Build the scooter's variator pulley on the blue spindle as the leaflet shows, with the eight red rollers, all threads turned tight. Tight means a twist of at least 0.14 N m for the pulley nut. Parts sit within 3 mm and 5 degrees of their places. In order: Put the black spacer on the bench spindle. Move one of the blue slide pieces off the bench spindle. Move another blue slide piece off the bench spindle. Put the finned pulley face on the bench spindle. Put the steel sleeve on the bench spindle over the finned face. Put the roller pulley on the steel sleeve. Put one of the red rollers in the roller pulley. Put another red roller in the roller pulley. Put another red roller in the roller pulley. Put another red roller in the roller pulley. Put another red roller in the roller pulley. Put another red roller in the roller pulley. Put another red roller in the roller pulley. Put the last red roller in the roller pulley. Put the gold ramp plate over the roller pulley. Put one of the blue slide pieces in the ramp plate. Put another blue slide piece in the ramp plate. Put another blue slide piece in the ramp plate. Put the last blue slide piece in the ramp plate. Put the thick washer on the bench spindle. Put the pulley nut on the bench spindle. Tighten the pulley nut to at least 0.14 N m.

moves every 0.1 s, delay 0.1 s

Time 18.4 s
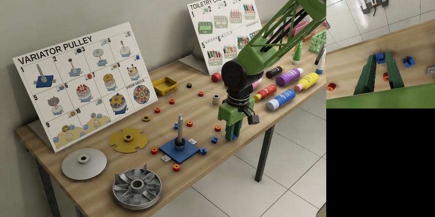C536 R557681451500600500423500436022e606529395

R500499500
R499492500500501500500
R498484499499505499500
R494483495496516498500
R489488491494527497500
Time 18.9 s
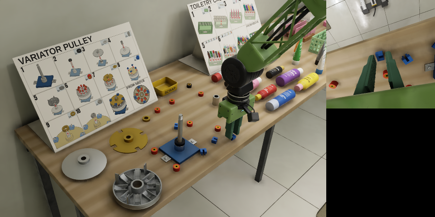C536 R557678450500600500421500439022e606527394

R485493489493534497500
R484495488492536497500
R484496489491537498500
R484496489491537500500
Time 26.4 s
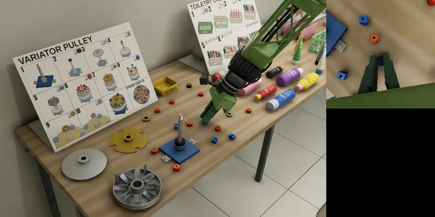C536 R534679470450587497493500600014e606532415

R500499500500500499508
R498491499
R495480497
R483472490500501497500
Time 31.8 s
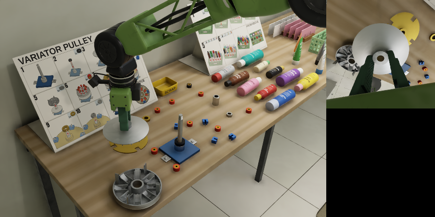C536 R479649429500600500505500600032e568535376

R550474511
R551477512
R549485512
R544496510
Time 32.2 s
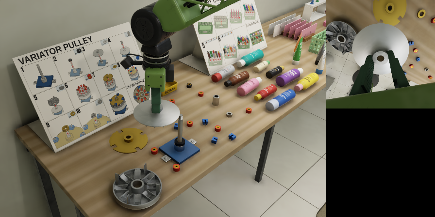C536 R500639434500600500505500600032e584520376

R532505507
R517509504
R505509501
R501505500
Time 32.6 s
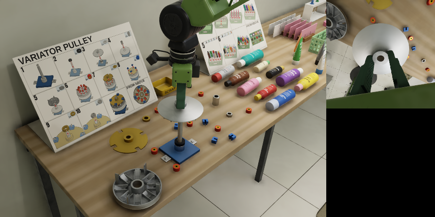C536 R514639437500600500505500600032e592514377

hold
hold
hold
R499504500
R499510500
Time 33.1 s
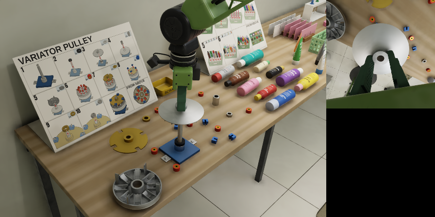C536 R514641437500600500505500600032e591515378

R500514500
R500514500
R500517500
R500521500
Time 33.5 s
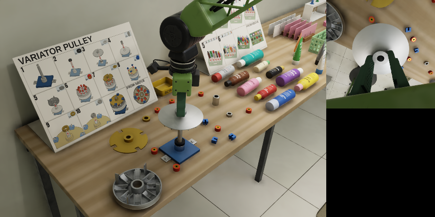C536 R514646437500600500505500600032e589517379

R500527500
R500532500
R500532500
R500526500
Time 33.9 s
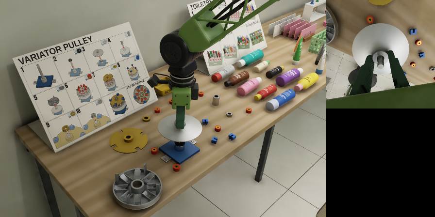C536 R514658437500600500505500600032e585522382

R500518500
R500512500500500500510
R500505500500500500508
hold
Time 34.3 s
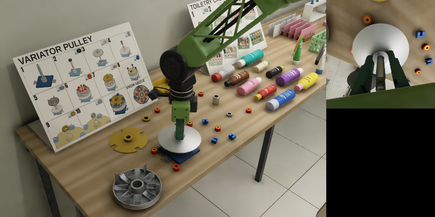C536 R514667437500600500505500600034e582526385

hold
R501499500
R502492500500499500500
R505485501500498500500
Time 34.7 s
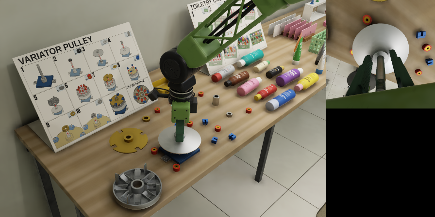C536 R514667437500600500505500600040e582526385

R519485505500493500500
R534491511500487500492
R542496521500481500500
R542500529500478500500
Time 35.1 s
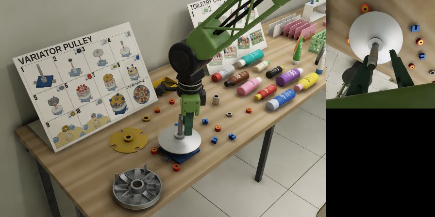C536 R522662439500600500495500600039e588521385

R536503540500477500500
R529504547500477500500
R521506551500478500500
R516506553500479500500
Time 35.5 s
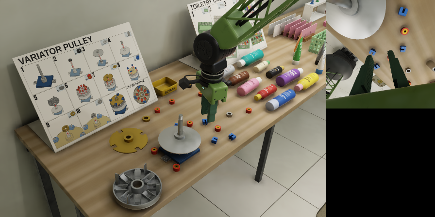C536 R537663455500600500462500593032e597521394

R514506554500479499500
R514506554500479499500
R515505553501479500500
R514506552501480501500
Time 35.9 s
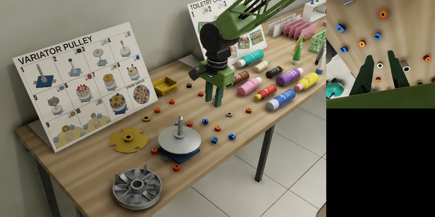C536 R544665478500600499435501576032e601530408

R512509545500482500500
R509511537500486500500
R506512522501492500500
R503511509501497500500
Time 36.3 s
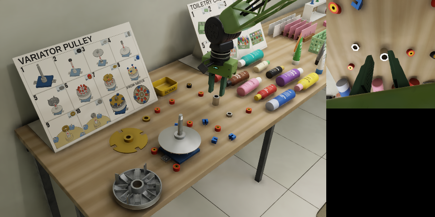C536 R549668497500600499418501557032e604539420

R500507501
hold
hold
hold
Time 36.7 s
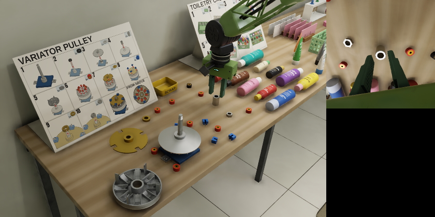C536 R550672499500600500416500555032e604542422

R499507500
R499514500
R500516500
R501512500
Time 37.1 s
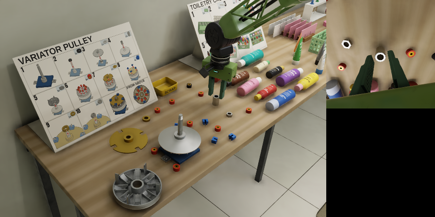C536 R550674499500600500416500555032e603543423

R500507500
hold
R500500500
R500500500500499500481
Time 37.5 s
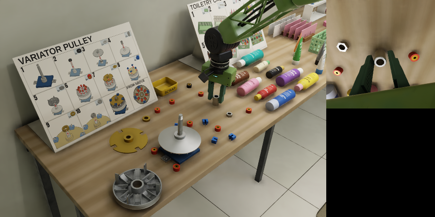C536 R550678499500600500416500555032e602545424

hold
R500500500500500500500
hold
R500498500
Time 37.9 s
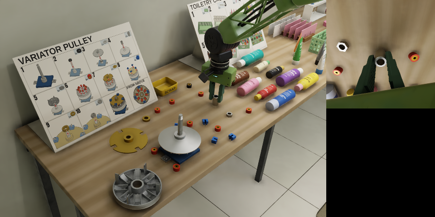C536 R550678499500600500416500554023e602545424

R500490499
R498481496
R491475484
R483473470
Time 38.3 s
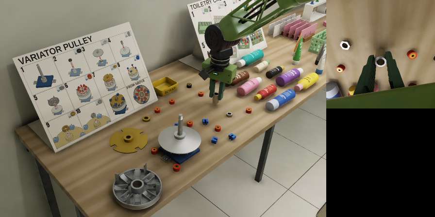C536 R550674499500600500416500554023e603542422

R477472460
R476474457
R475476456
R475476456
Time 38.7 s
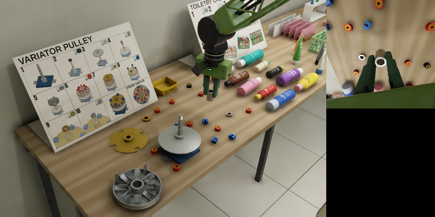C536 R541663484500600500416500554023e600532410

R475476456
R475476456
R475476455
R475476456
